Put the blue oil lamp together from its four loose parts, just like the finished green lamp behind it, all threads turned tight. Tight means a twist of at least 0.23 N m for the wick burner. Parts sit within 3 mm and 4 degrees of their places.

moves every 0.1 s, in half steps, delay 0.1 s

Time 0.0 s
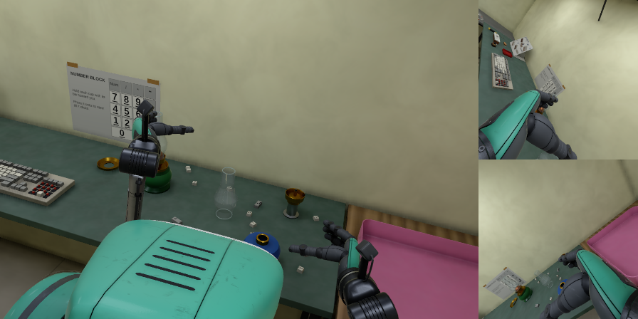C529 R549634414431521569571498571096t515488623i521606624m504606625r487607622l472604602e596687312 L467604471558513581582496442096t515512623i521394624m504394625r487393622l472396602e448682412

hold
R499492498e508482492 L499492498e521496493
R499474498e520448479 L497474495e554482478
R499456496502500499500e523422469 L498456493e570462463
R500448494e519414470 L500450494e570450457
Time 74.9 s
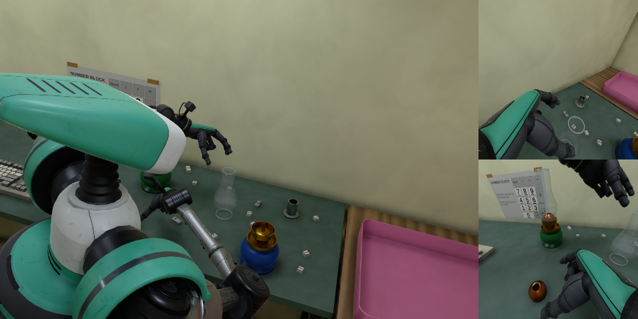C529 R446693503439576520530499595061t515497625i515601625m506544574r490540566l479539560e516665398 L496663540554573458439500421084t515503624i523404626m506404626r490460566l478461560e378626505

R463538506t500509500i500489500
R458544509t500499500i500499500
R462544510t500509500i500490500m500500498r500501498l500501499
R468540510t500501499i500497499m500499500r500501500l500501500
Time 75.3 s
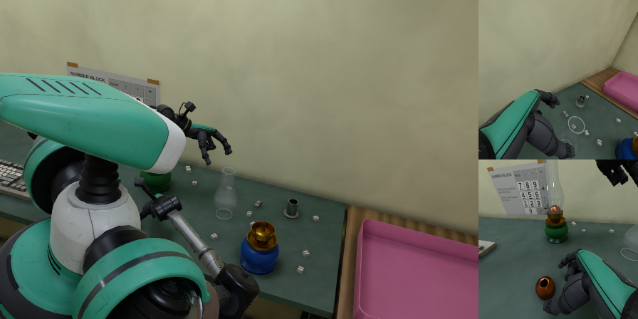C529 R439701505438576519530500595049t515503625i515591626m506544574r490540566l479539559e511666401 L496663540554573458439500421084t515503624i523404626m506404626r490460566l478461560e378626506

R473534507i500498499
R480522505t500499500i500502500m500500501r500500501l500500501
R489514503
R493506502
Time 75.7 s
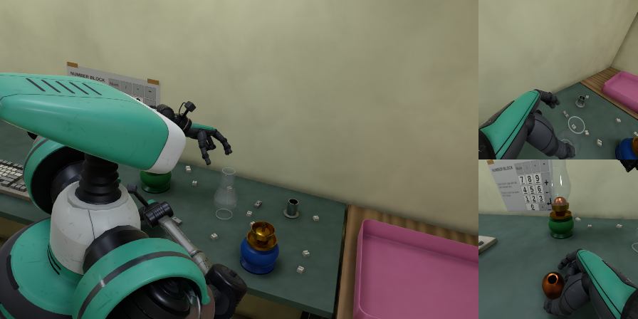C529 R434707507438576520530500595044t516506624i515587625m506543574r490541566l479540559e505668403 L496663540554573458439500421084t515503624i523404626m506404626r490460566l478461560e378626506

hold
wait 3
R501498498t500502500i500496500
R499500496t500507500i500491500
R497500495t500509500i500489500
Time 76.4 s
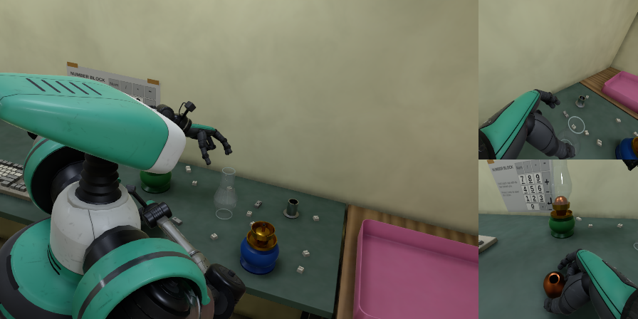C529 R433708507438576520530500595042t516508625i515585626m506544574r490541566l478539560e504669403 L496663540554573458439500421084t515503624i523404626m506404626r490460566l478461560e378626506

Rt500509500i500489500
Rt500509500i500488500
Rt500499499i500497499
Rt500505498i501493498m500500498r500500498l501500499
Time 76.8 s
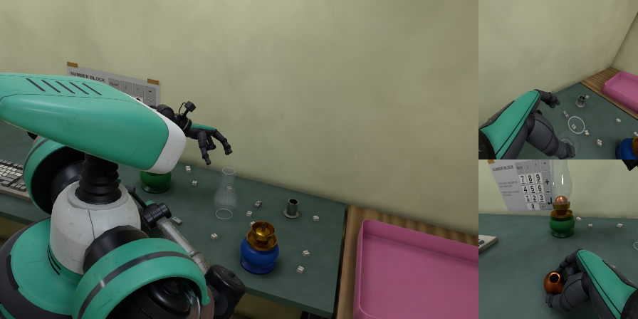C529 R433708506439576520530499595029t515516625i515575626m506544574r490541566l478539560e504669402 L496663540554573458439500421084t515503624i523404626m506404626r490460566l478461560e378626506

Rt500512498i501489497m500500497r500500497l501500497
R500490500t501515498i501488498m500500497r500500497
R501480498t501516498i501486498m500500497r500500497l501500497
R501462498m500500497r500500497
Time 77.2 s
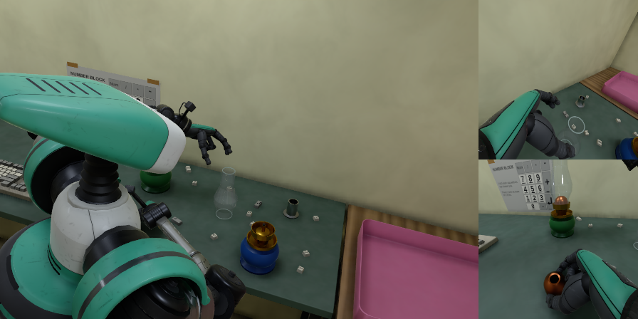C529 R433708506438576520530500595028t515515624i515573625m506544572r490540563l479540557e504669403 L496663540554573458439500421084t515503624i523404626m506404626r490460566l478461560e378626506

R504446499500502500500i502485497m500500497r500500497l500500498
R522432494500506500500m500500497r500500497l500500498
R547428486500508500500e554466492
R570434478500510500500m500500497r500501497l500501498e569460482
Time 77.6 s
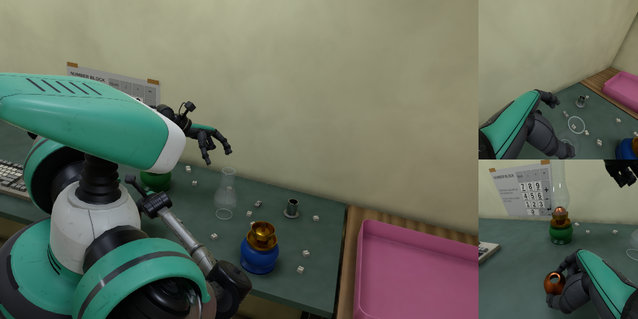C529 R435697506439576521532499595028t515516624i515573626m506544568r490540560l479540555e508666403 L496663540554573458439500421084t515503624i523404626m506404626r490460566l478461560e378626505

R587442472500512500500e578452472
R595454470500514500500m500500497l500501498e577460461
R598460469500514500500e567474452
R600466468499514502500m500501498r500501499l500501499e557482445
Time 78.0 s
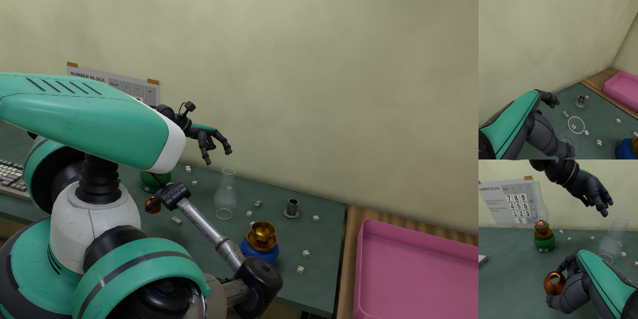C529 R450686501441576526539499592028t515516624i515573625m506544565r490541557l478541553e524657397 L496663540554573458439500421084t515503624i523404626m506404626r490460566l478461560e378626506

R600468468499516502500
R600472468500516500500
R602474468500516500500r499501499 L498500499
R602474468500516500500
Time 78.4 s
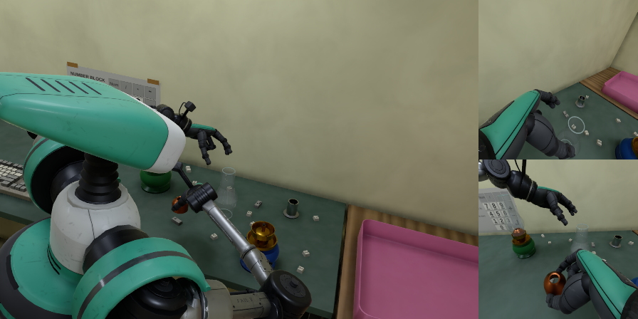C529 R474678494445576534551499586028t515516624i515573625m506545563r490542557l478542551e535653385 L496663540554573458439500421084t515503624i523404626m506404626r490460566l478461560e378626506

R602474468498514499500
R600474468498514499500
R602474468500516500500
R600476468500514500500
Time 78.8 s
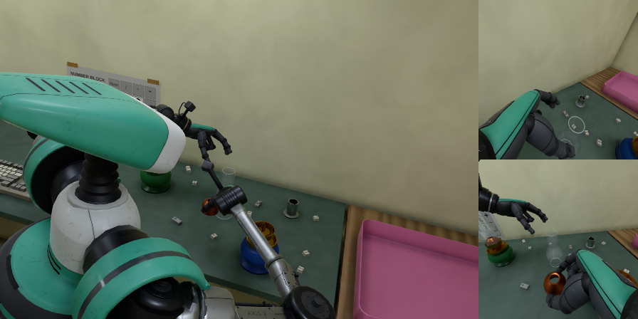C529 R497672487449576540561499579028t515516624i515573625m506545563r490542556l478542551e543649371 L496663540554573458439500421084t515503624i523404626m506404626r490460566l478461560e377626505

R600478468500514500500e515494446
R600480468500514500500e510498449
R596484468500512500500
R582492475500508500500
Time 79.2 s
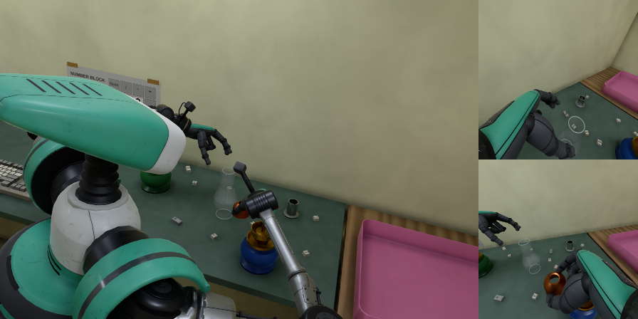C529 R519668481454576545569499572028t515516624i515573625m506545563r490542556l478542551e546647359 L495663540554573458439500421084t515503624i523404626m506404626r490460566l478461560e377627505

R559504481500506500500
R532512490
R511514497500502500500
R500510500
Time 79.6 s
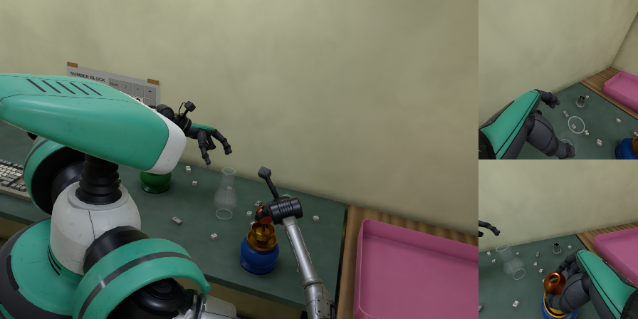C529 R532668477456576548573499569028t515516624i515573625m506545563r490542556l478542551e547646352 L496663540554573458439500421084t515503624i523404626m506404626r490460566l478461560e377626505

hold
hold
hold
R500502500
R499506502
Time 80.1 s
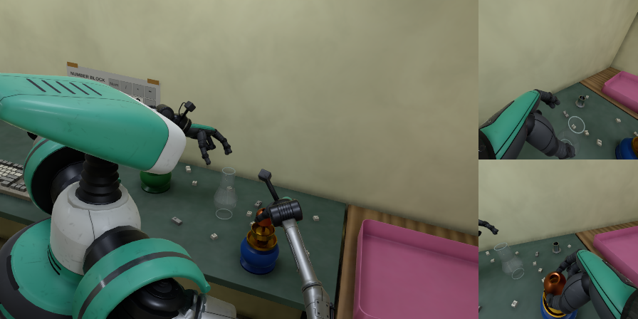C529 R533669477456576548573499568028t515516624i515573625m506545563r490542556l478542551e547646352 L496663540554573458439500421084t515503624i523404626m506404626r490460566l478461560e377626505

R501508502
R501508502
R501510502
R501512502
